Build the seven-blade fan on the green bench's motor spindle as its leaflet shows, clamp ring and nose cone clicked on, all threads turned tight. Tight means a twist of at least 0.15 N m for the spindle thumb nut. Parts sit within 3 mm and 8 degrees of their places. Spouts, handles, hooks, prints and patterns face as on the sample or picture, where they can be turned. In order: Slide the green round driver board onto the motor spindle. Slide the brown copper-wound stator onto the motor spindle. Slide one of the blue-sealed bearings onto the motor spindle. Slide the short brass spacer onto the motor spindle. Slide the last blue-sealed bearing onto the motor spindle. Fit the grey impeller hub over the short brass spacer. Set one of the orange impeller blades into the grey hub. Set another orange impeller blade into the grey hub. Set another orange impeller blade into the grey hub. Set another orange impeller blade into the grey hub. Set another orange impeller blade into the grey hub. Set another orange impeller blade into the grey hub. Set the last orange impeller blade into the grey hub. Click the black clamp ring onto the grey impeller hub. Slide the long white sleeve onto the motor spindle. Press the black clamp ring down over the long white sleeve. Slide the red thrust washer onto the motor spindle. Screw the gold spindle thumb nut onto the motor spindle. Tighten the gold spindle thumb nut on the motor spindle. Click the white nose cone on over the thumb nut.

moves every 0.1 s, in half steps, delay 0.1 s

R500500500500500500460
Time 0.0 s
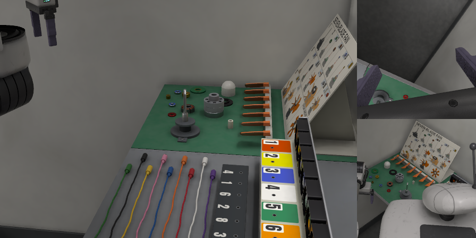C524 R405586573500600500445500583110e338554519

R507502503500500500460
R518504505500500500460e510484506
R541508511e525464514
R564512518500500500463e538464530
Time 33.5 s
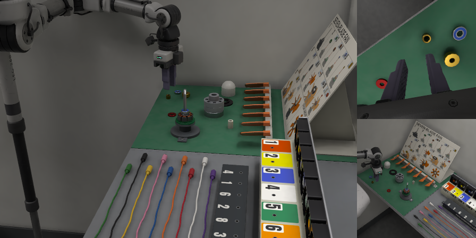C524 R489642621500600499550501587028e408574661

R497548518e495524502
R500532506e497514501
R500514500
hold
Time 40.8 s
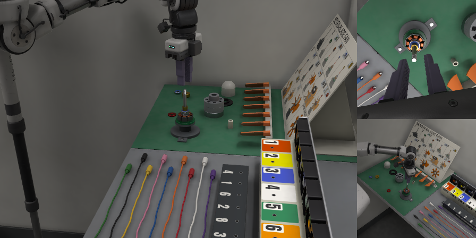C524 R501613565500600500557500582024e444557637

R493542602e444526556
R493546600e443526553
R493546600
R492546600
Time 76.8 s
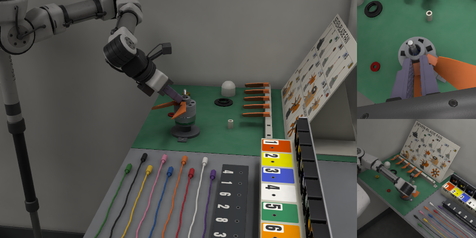C524 R497624558561571535548502412016e455567626

R512450502501504498500e485438501
R525434503501508498509e478440507
R553440507501516498500
R580462514501522498500
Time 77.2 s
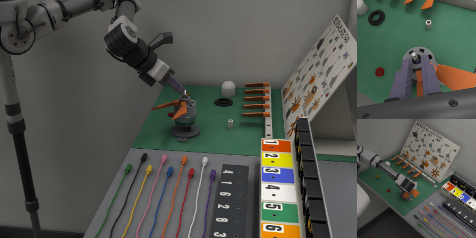C524 R500614558563571533545502410014e452557628

R598498518500528496500
R601522517500530496500
R601538515500530496500
R601542515500530494500e493534519
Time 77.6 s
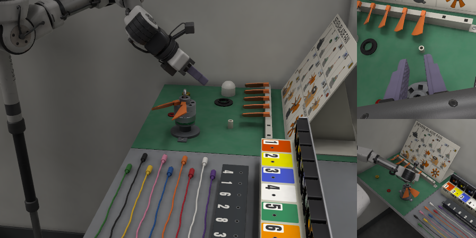C524 R519614561569569520527501404023e448561633

R599544517500532494500e495532513
R599544517500532494500
R599544517500530496500
R599546515500530496500
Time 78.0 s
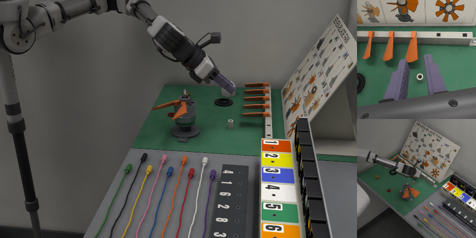C524 R540622564575566505506500400023e448568635

R596546513498530495500
R589548515498528495500
R568552511499522497500
R545556505499514497500
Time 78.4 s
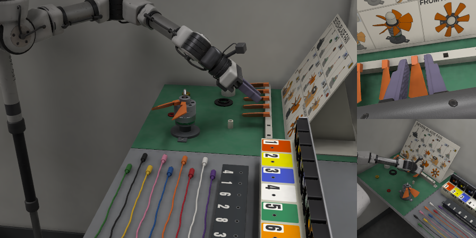C524 R559631568576564490487499401023e451575633

R522546500
R506534500500502500500
R500518500
hold
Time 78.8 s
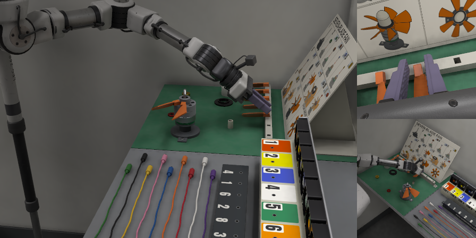C524 R563640568576564486483499401023e452580632

hold
hold
R500500500500500500477
hold
hold
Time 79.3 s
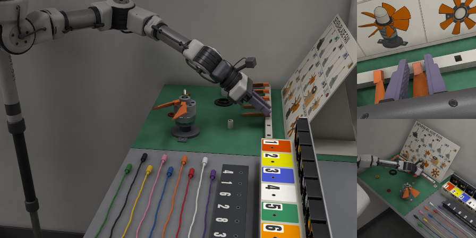C524 R563640568576564486483499401022e452580632

hold
R500498500
R500488500
R498474499
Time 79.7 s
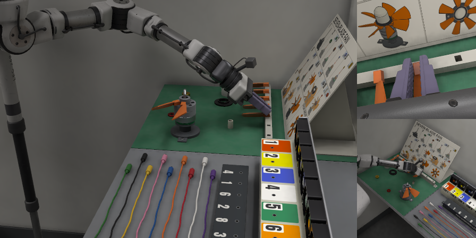C524 R563640568576564486483499401011e452579632

R488458498500502500500
R473448498
R444442496499506502500
R419444492499508504500e454444540
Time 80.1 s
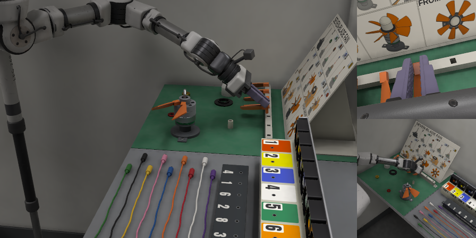C524 R559631568576564486482499402011e448573636

R407444492500510504500
R403446490500510504500
R403446490500510504500
R403446490500510506500
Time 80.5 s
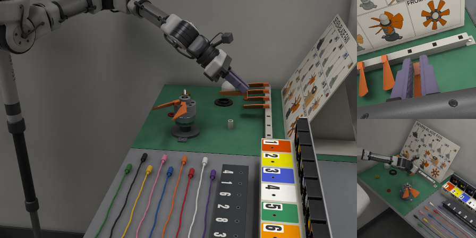C524 R540620566573566480475499403011e437561644

R403446490500510506500
R401446490500510504500
R401450490500510504500e435470529
R400456492500510506500e437492531
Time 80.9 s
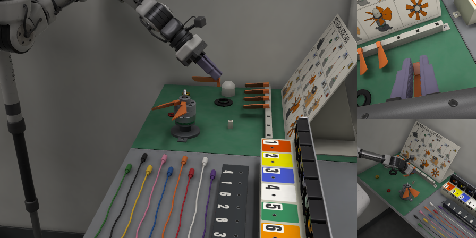C524 R520609564570568476469498405011e425552649

R405476491500510506500
R413500492500510504500
R435526492
R455546494499504502500
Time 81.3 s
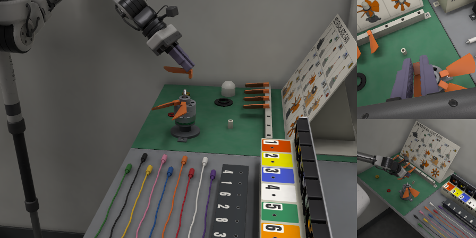C524 R502605563566570472463498407011e415553655

R474558496
R485562499499502502500
R494552500
R496538499
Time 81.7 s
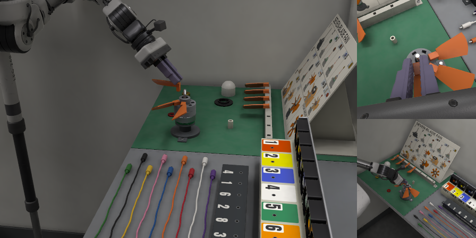C524 R497616562565570470461497408011e415561656

R498520499
hold
hold
hold
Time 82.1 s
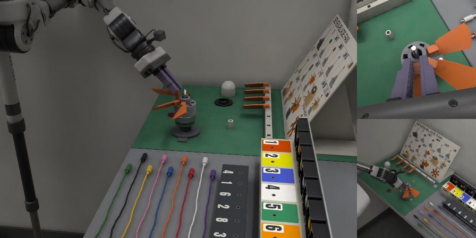C524 R496620562565570470461497408011e416563657

R500500500503502499500
R498504499504502500500
R499506497
R501508498
R500510500501500498500
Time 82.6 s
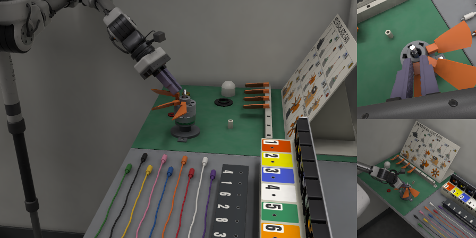C524 R496621562564571471461498408011e417562656

R497510501498502495500
R497508501496500494500
R497508501495500496500
hold
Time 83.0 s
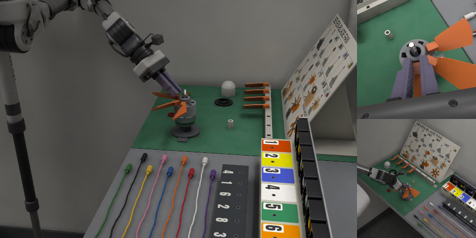C524 R496623562567568470460498408011e415567658

hold
R500500500500500500500
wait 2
R500504500498500499500
R500510500499498497500
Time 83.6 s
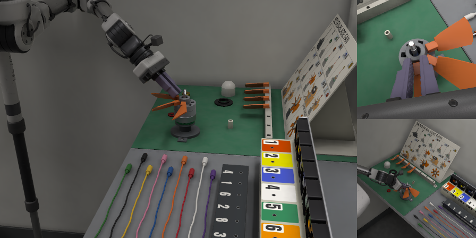C524 R496623562567567469460498408011e415568658

R500518500499498497500
R500522500498500499500
R500522500
R501526498
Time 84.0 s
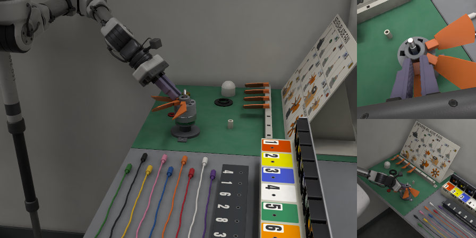C524 R496625562569565468460498408011e414572659

R503526499
R503526499
hold
hold
R503514499
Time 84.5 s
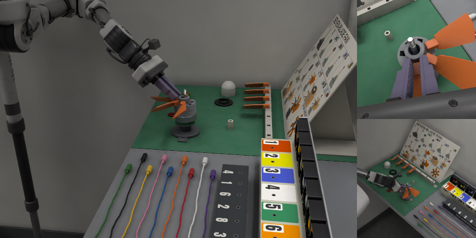C524 R496625562570564468460498408011e414573659

R503504499501498509500
R501500498502494507500
R501498496502488505500
R500498494500478504500
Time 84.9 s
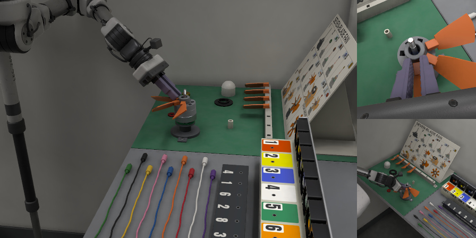C524 R496625562569566471463497407011e416571658

R500498494502470507500
R500498494502464507500
R501498492502462505500
R501498492501460503500
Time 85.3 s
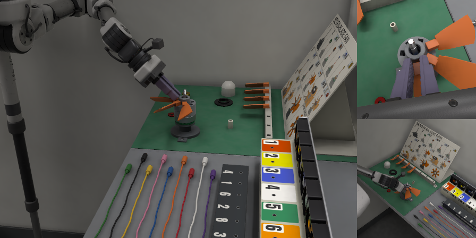C524 R496625561570570486484497401011e428571652

R501498492499460502500
R501500492500460500500
R499500491500460500500
R501500492500458500500
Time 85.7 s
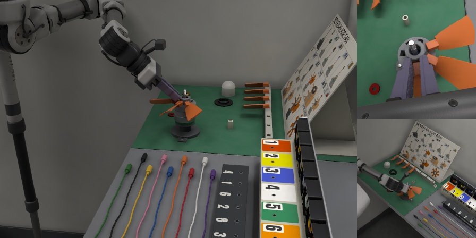C524 R496624559570571507512498401011e442572642

R500500494500460500500
R500500494500462500500e552492443
R500500494500466500500e544476448
R502500494500474500500e531468458
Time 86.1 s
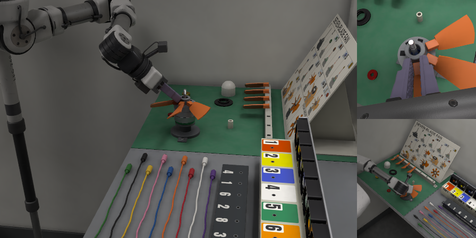C524 R496625558566571526539498408011e452571631

R501500496500484500510e518470470
R501500498500492500503
R500498500
R500488500e497472497
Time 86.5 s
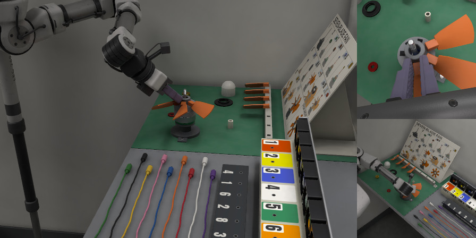C524 R497625558562571533548498412019e455567627

R504472501500502500500e491446496
R513446505500504500500e481440505
R528430511500508500509
R558440522501516498500
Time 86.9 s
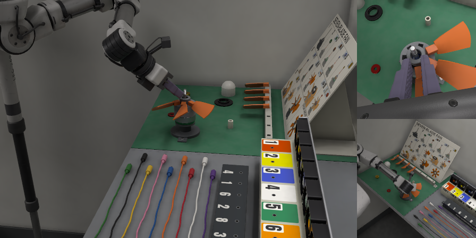C524 R498617558563571532547498412014e451557628

R584466532501524496500
R600500541502528494500
R603524540502530494500
R603540540503530497500
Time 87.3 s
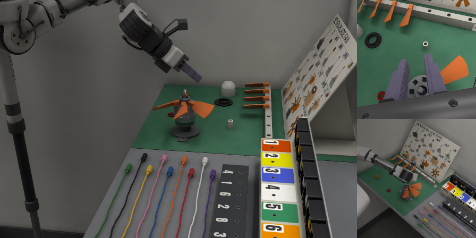C524 R515612565569569522532498405023e444559636

R601542539501530496500e484534524
R601542539501530496500e488532519
R601542539502530494500e492534516
R601544539502530494500e499534508
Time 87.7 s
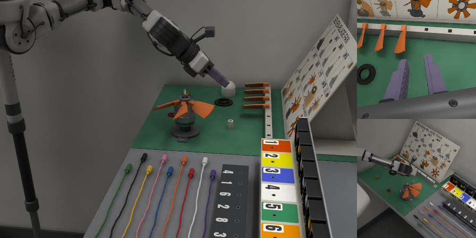C524 R536620572573567508512499401023e442565640

R601544539500528496500
R599544538500528496500
R593546536500528496500
R575552527500524496500
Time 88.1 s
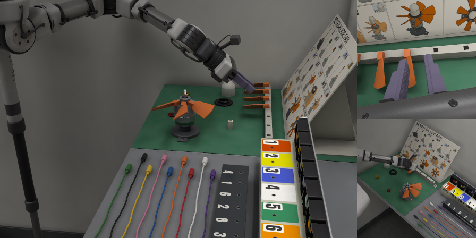C524 R556629580576565494492499400023e445571639

R553556518501516496500
R527552508501508498500
R510538502
R500520500
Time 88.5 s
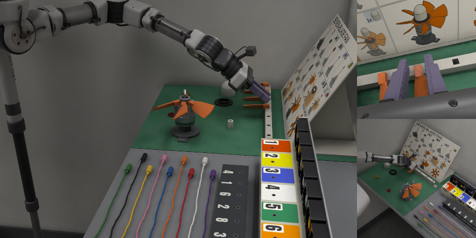C524 R565638583576564486483500402023e447578637

hold
hold
R497502501
R497504501
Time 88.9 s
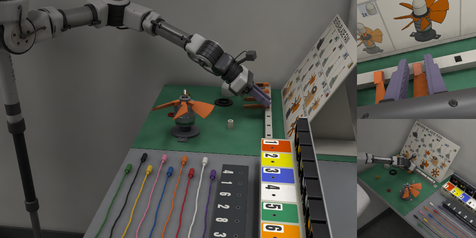C524 R565640583576563486483499402023e447578637

R497504501497500501500
hold
hold
hold
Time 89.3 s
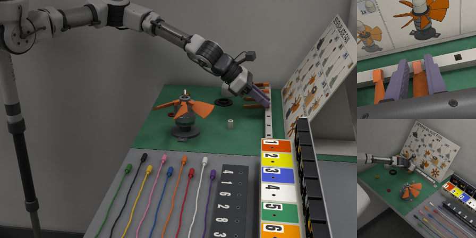C524 R565641583576564486483498402023e447578637

R500500500500500500477
hold
hold
hold
hold
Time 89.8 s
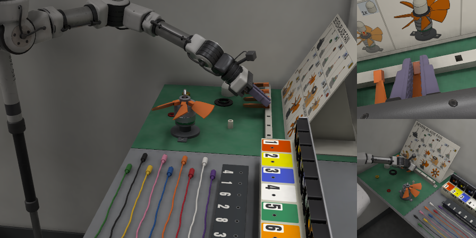C524 R565640583576564486483498401011e447578637

hold
R498494499
R498482499
R490464498
R477450493502502501500
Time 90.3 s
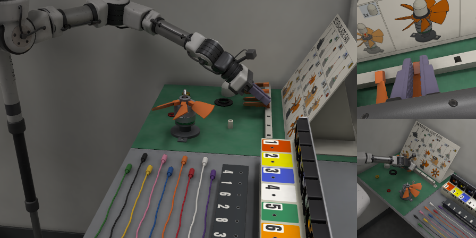C524 R565637583576563486483498402011e446576638

R452444486501504503500
R428442476500506504500
R408444471500508504500
R401446468500510504500
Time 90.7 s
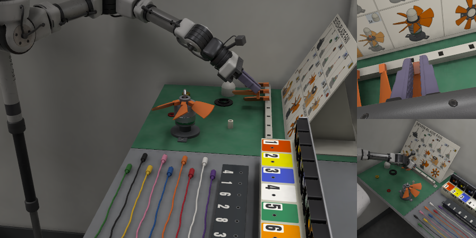C524 R551626579574565483479499402011e439567643

R401448468499510504500e447442527
R401448468499510504500e447440520
R402446466500510504500e446442518
R402446466500510506500e447452516
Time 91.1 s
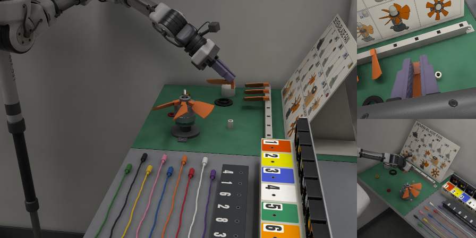C524 R531615573571567479473498404011e428555649

R401448468500510506500e446480524
R399450468500510504500e446488524
R401464468500510504500
R405484468500510504500
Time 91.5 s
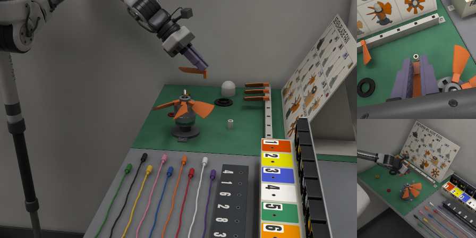C524 R511605567568569474467498406011e417551653

R420510474500510504500
R441534480
R462554487499504502500
R478564491
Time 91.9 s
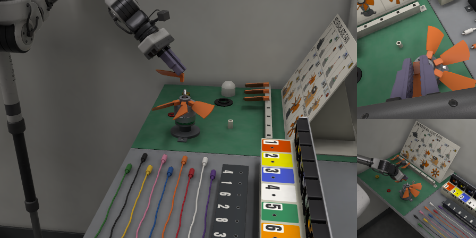C524 R498610563565570471462497407011e413553655

R487560495
R494548498
R498530499
hold
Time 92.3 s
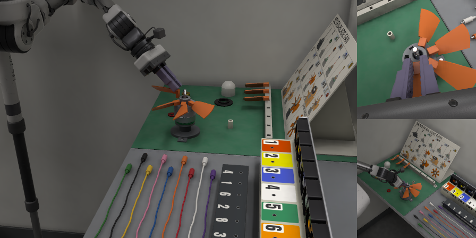C524 R496620562565570471462497408011e415561656

hold
R500500500
hold
R500500500502500501500
R499502497502498501500
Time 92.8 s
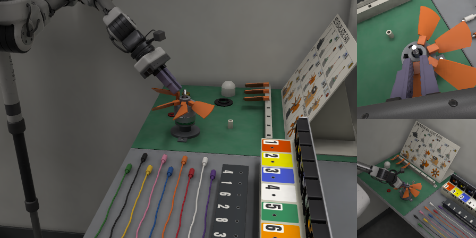C524 R496620562565570471462497408011e416561656

R499504497504496501500
R499508497504494500500
R501508498
R498510499501498498500
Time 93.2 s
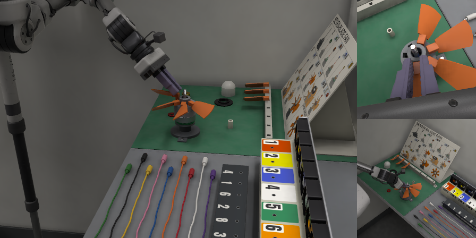C524 R496621561566571475465499406011e418561655

R499510502497500497500
R497508501496500494500
R497506501496500494500
hold
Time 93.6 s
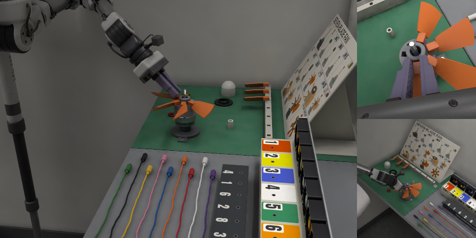C524 R496623562568568473465498406011e417565657

hold
R500502500
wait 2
R500504500498500499500
R499508502496498499500
